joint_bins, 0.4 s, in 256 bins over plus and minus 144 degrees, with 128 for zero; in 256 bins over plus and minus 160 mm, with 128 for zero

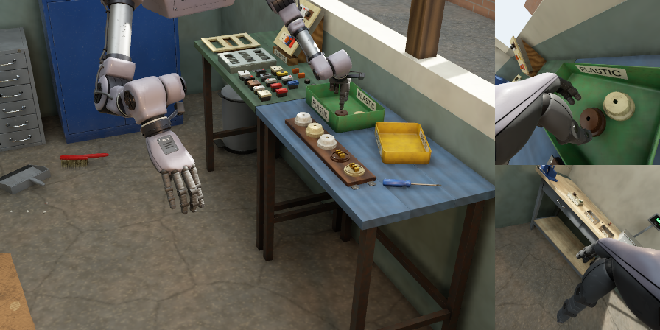R joints 25 25 93 25 -81 1, 592 -424 1087, 0 0 -100, 100 0 0, 96, tips 15 -12 123, 26 105 124, 5 106 125, -16 106 122, -40 102 103. L joints -40 41 93 12 -80 143, 94 604 832, 0 0 -100, 63 -78 0, 61, tips 15 -9 125, 24 -85 125, 5 -85 125, -11 -40 62, -27 -38 56. Torso joints 607. Base. Camera 1579 -1010 1820, -68 53 -50, 62 79 0

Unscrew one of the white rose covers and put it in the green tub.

128 128 128 128 128 128 255 128 128 128 128 128 128 128 128 128 128 128 128 128 128 128 118 128 138 110 140 113 163 128 128 128 128 128 128 128 128 128 128 128 129 128 128 129 128 128 128 128
